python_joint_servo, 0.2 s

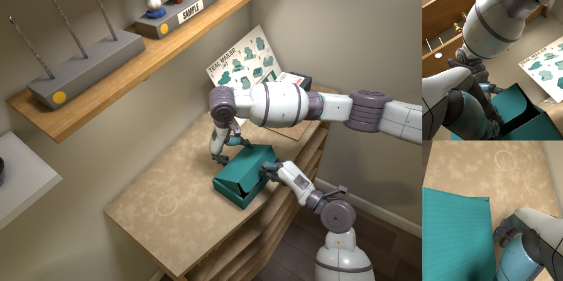R joints 98 13 -63 68 62 -99 -8, 819 -11 955, -27 -49 -83, 51 66 -55, 90, tips 21 3 153, 30 113 154, 6 113 155. L joints 35 12 -39 126 -47 -57 48, 676 -8 968, 81 1 -59, -59 0 -81, 0, tips 19 -47 153, 30 -60 154, 6 -63 153. Torso joints 449. Base. Camera 381 412 1722, 54 -39 -74, -70 -70 -14
right.servo_j([1.715, 0.235, -1.108, 1.194, 1.074, -1.732, -0.138])
right.gripper.move(0.090)
right.move_thumb(0.021, 0.003, 0.153)
right.move_index(0.030, 0.113, 0.154)
right.move_middle(0.006, 0.113, 0.155)
left.servo_j([0.603, 0.214, -0.680, 2.207, -0.817, -0.987, 0.844])
left.gripper.move(0.000)
left.move_thumb(0.019, -0.047, 0.153)
left.move_index(0.030, -0.060, 0.154)
left.move_middle(0.006, -0.063, 0.153)
torso.move(0.449)
base.move(0.000, 0.000, 0.000)

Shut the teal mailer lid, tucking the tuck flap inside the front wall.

right.servo_j([1.712, 0.236, -1.108, 1.197, 1.074, -1.732, -0.132])
right.gripper.move(0.089)
right.move_thumb(0.022, 0.003, 0.154)
right.move_index(0.030, 0.112, 0.154)
left.servo_j([0.625, 0.213, -0.674, 2.210, -0.746, -1.028, 0.798])
left.move_thumb(0.020, -0.051, 0.151)
left.move_index(0.030, -0.064, 0.154)
left.move_middle(0.006, -0.064, 0.154)
